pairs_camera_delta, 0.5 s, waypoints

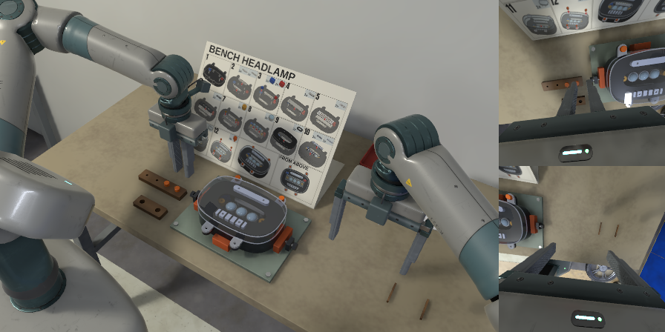R 220 152 814, -2 72 69, 84 39 -38, 128. L -158 6 1063, -1 71 70, 85 38 -37, 23. Camera 840, 2 -72 -70

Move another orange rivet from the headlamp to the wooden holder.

R: position x=+1 y=+0 z=+0 rotation rx=+0.0 ry=+0.0 rz=+0.0 | L: position x=+197 y=+12 z=-61 rotation rx=+0.0 ry=-0.1 rz=+0.0
